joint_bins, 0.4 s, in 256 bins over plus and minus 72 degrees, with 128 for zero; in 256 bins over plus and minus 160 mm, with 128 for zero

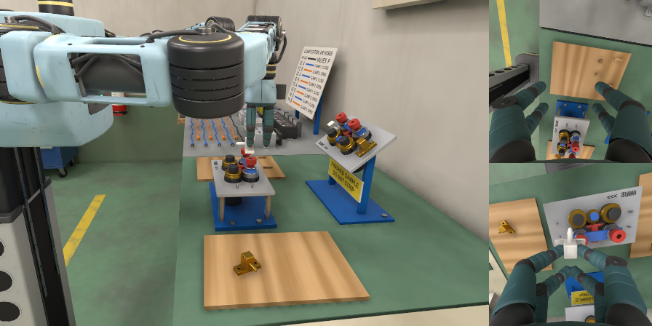R joints 89 27 -79 98 90 -101 -11, 455 -64 190, 0 -1 -100, 15 99 -1, 12, tips 19 -14 130, 19 14 130, -19 5 130, -19 -5 130. L joints 92 70 -78 121 98 -101 -120, 396 267 206, -1 0 -100, 99 13 -1, 69, tips 19 43 131, 19 -43 131, -19 -43 131, -19 43 131. Torso joints 725. Base. Camera 308 -759 392, 16 93 -34, 99 -16 3

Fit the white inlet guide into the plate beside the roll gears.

130 103 129 112 128 127 57 0 128 128 128 128 128 128 128 128 128 128 128 128 128 128 128 128 128 128 128 158 128 128 128 128 128 128 128 128 128 128 128 128 128 128 128 128
